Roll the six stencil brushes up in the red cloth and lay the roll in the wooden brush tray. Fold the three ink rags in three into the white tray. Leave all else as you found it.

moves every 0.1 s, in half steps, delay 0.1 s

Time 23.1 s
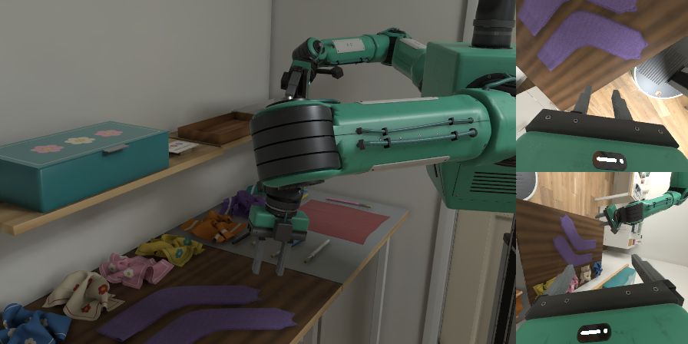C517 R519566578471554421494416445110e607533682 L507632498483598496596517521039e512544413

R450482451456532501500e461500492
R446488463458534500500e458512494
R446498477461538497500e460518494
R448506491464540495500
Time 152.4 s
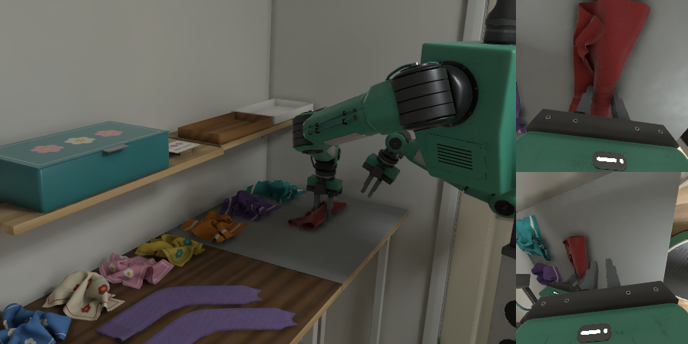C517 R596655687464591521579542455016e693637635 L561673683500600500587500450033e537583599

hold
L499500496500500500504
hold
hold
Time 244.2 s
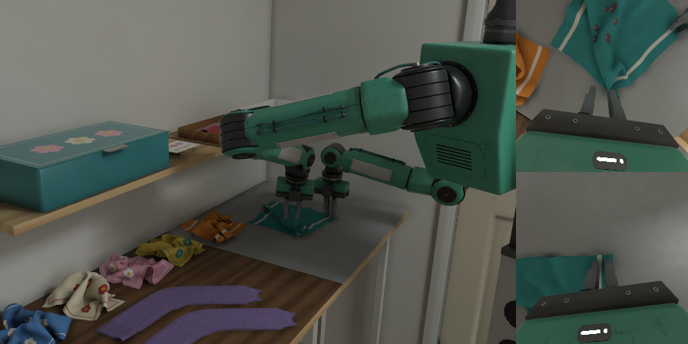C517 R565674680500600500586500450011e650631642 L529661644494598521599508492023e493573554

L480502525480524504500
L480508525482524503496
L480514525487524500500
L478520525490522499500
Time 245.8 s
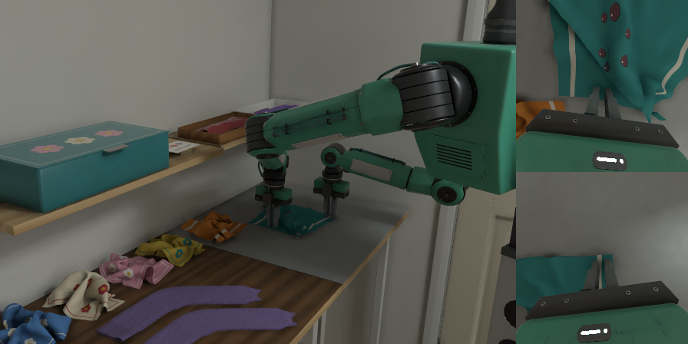C517 R565674680500600500586500450011e650631642 L517674659500600500586500450011e507580574

R504502501
R508502502
R515502505
R519502506
R524502509
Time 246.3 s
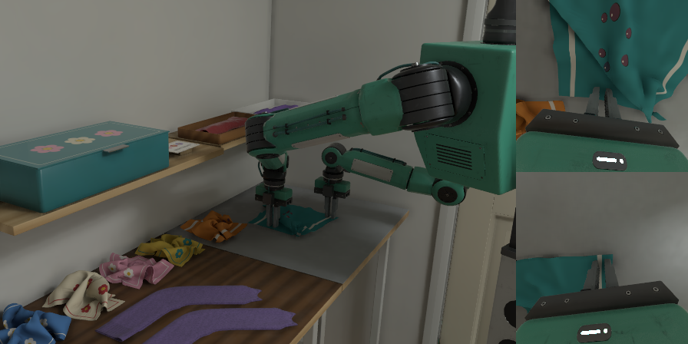C517 R567674680500600500587500450011e651632642 L517674659500600500586500450011e507580574

R526502512
R528502513500500500500
R528502511e515504500
R528502511
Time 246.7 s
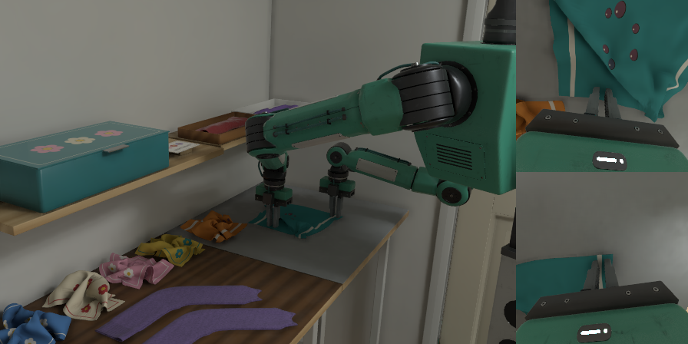C517 R572674683500600500587500450011e656632643 L517674659500600500586500450011e507580574

R526502510
R528502513
R528502513
R524502509
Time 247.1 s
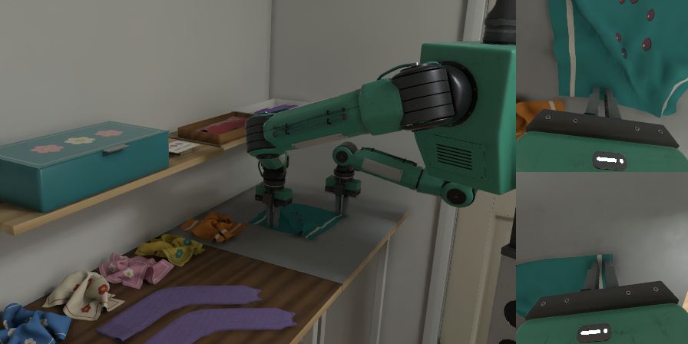C517 R577674685500600500587500450011e660633644 L517674659500600500586500450011e507580574

R521502506
R517502505
R511502503
hold
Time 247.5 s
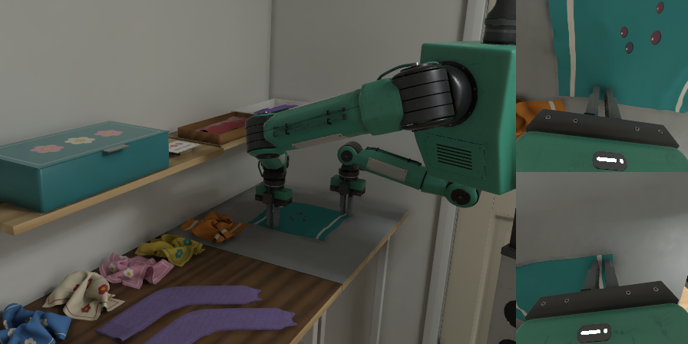C517 R580674687500600500587500450011e662633644 L517674659500600500586500450011e507580574

hold
R504500501 L502498499
R502496501 L502494499
R500490500 L505488497e500492508
R496484501500500500508 L509482497500500500508
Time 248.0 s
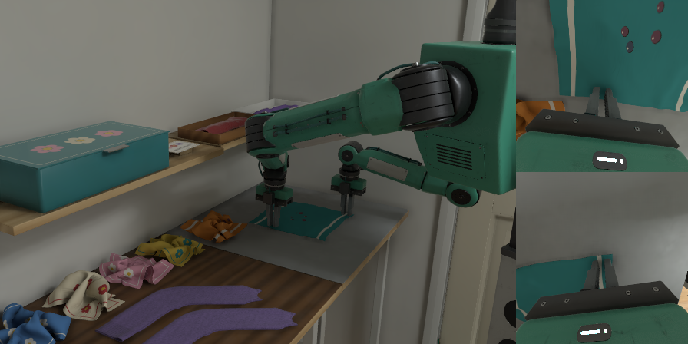C517 R581674687500600500587500450011e662633644 L517674659500600500586500450011e507580574

R487482500 L520482498
R479484500500500500519 L530484497500500500511
R473492500 L539490495
R466496500500500500512 L545494495500500500512
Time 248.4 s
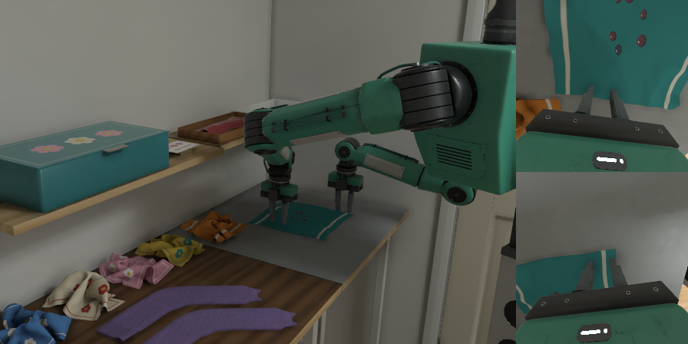C517 R576671688500600500587500450030e658632646 L523671659500600500586500450030e506577574

R463496499 L552498495
R463496499500500500510 L552498495500500500510
R465498500 L550500494
R466500500500500500506 L548500494500500500506e510502514
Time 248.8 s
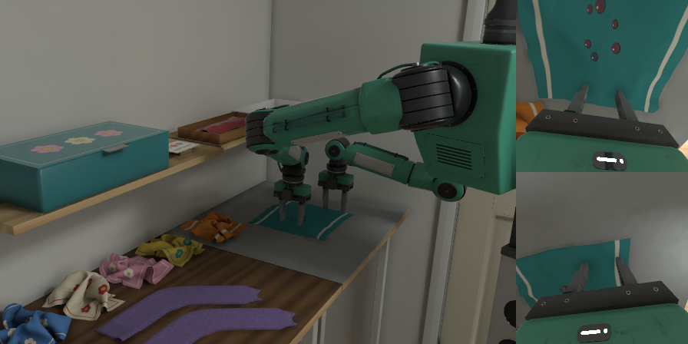C517 R569671688500600499587499450052e652630646 L533671658500600500586500450052e507578575

R471504500 L540504491e509502511
R475506499 L532506491
R481508501502500501500 L522510488
R488510498 L514510490
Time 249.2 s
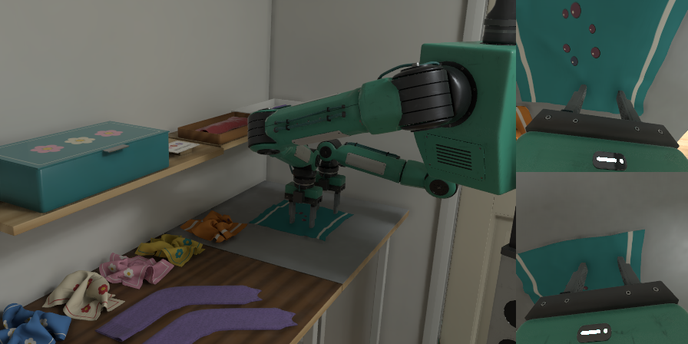C517 R562672688500600499587499450058e646627647 L541672656500600500586500450058e509578577

R494510498 L507510492
R498506499 L504508495
R500504500 L503504497
L502502499
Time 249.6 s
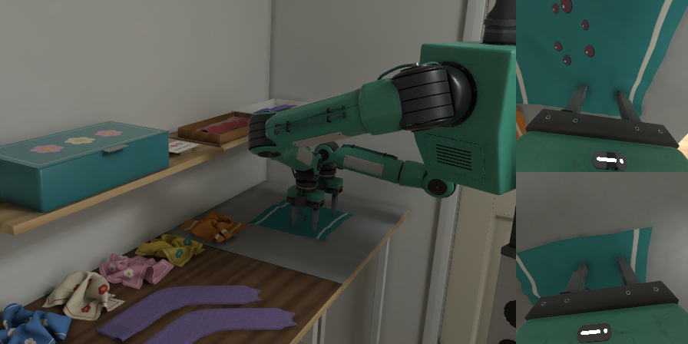C517 R561674688500600500587500450058e644627647 L542674655500600500586500450058e509580577

R501502498
hold
R502502499500500500492 L501500498500500500492
hold
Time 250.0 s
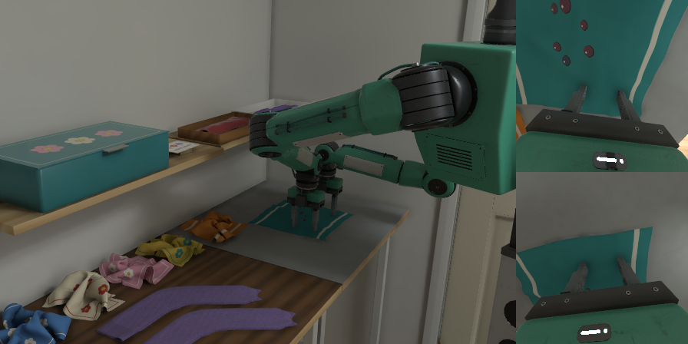C517 R561674688500600500587500450055e644627647 L542675655500600500586500450058e509580577

R502502499 L501500498500500500491
hold
R502502499498500499492 L501500498500500500494
hold
